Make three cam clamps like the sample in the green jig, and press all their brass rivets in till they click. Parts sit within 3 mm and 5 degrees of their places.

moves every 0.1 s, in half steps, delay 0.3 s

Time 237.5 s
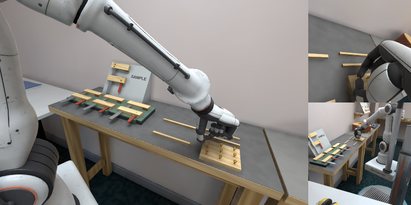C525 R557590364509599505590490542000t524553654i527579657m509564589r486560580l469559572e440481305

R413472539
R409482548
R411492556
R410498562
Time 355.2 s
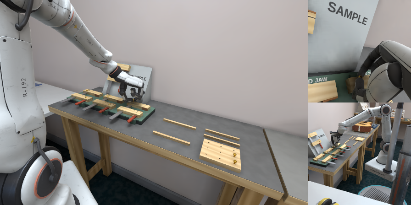C525 R477588436507600504591492541000t524555653i526580657m510564589r486560579l469559572e436482322

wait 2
R499498496t501505498i501494497
Rt500502499i500498499
Rt500499500i500501500
Rt500499500
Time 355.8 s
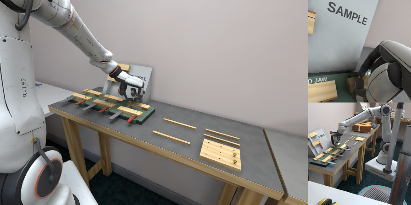C525 R477588436507600504591492541000t524555653i526580657m510564589r486560579l469559572e436482322

Rt500498500i500502500
Rt500498500i500502500
Rt500497500i499503500
Rm500500501r500500501l500500501
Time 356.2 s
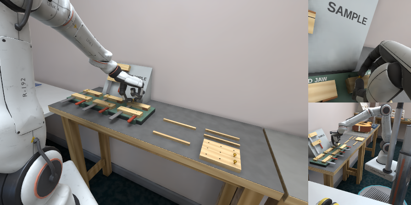C525 R477588436507600504591492541000t524553653i526582657m510564589r486560579l469559572e436482321

Ri500502500m500499507r500496504l500500504
Rt500498501m499499508r500497509l500498504
Rm499500508r500498507l501497508
R501490498m499500508r500500504l501498505
R501480498m500500504r500500503l501501504
R501474498m500500503r500500503l501500502
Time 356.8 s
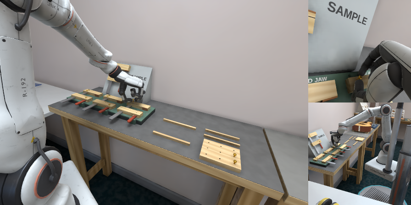C525 R477588436507600504591492541003t524550653i525585657m509563595r486557584l468559576e436482321

R500476498t500503501i500497500m500499505r500500506l501499504
R500484498t500505501i500494500r500500504
hold
R500500498t500504500i500494499m500500501
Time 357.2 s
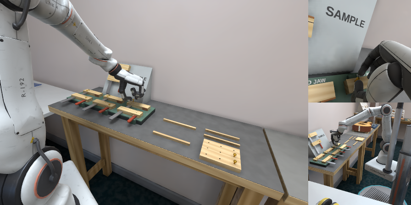C525 R477585436507600504591492542004t524549654i525586657m509563601r486557590l469557581e436482320

Rt501503500i501494500
Rt501503500i501494500
Rt500504500i501495500
Rt500504499
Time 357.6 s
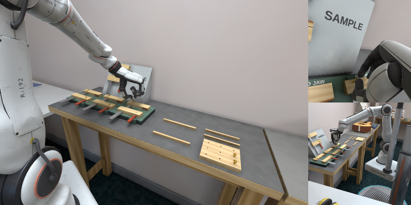C525 R476583436507600504591492541000t524553655i526581657m509561605r486557593l470556585e436482319

Rt500501499i500497499
R500500498t500502498i500496498m500500497r500501498l500500498
R500504498m500500496r500500496l501500496
R501508498t500502499m500500495r500500496
R501510498m500500496r500500496l501501496
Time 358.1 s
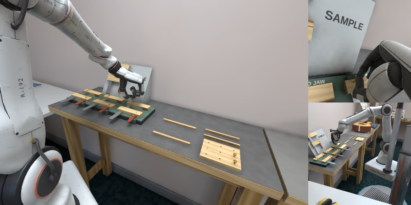C525 R476583436507600504591492542000t524557655i527575658m509562605r486557593l470556585e436482320

R501510498m500500496r500501497
R501512498r500501497l500501498
R501514498t501505498i501496498
R501514496t501508496i501493496m500501497r500501497l500501498
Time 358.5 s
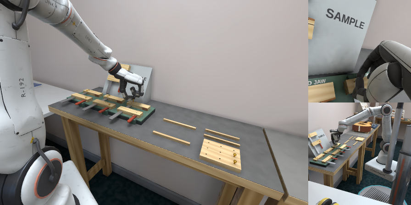C525 R476585436507600504591492542000t524557654i527574656m509562600r486557589l470556580e436482320

R501514496t501509496i501492496m500500496r500501496l500501497
R501516498m500500496l501501497
R501520498m500500496r500501496l500501497
R501522496m500501496l500501497
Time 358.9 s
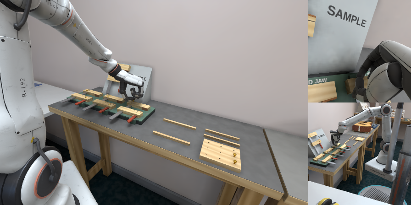C525 R476587436507600504591492542000t524557654i527573655m509562597r486558586l470557578e436482321

R501524496r499501497
R501524498m500501497r499502498
R501528498
R501500498l500500499
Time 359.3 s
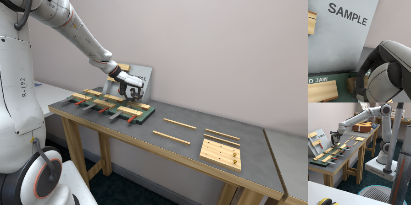C525 R476588436507600504591491542000t524557653i527573655m509563592r486559581l469559574e436482322

R501498498
hold
hold
hold
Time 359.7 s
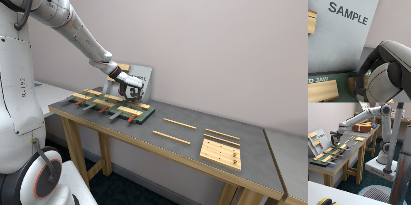C525 R476588436507600504591492541000t524557654i527573656m509564589r486561580l469559573e436483322

hold
R501488496
R501476496
R501476498
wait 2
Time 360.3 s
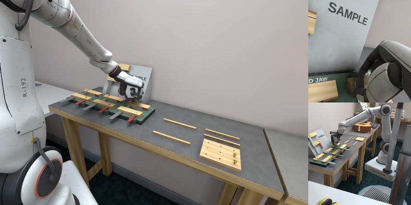C525 R476587436507600504591492542000t524557654i527573656m509564589r486561580l468559572e436482321

hold
R508498492t501507497i501494497m500500501r500500501l501500501
R520498481t501501499i500501499m500499507r500497504l501499502
R536498464500500500500t500495500i499508500m499498514r500499507l501498507
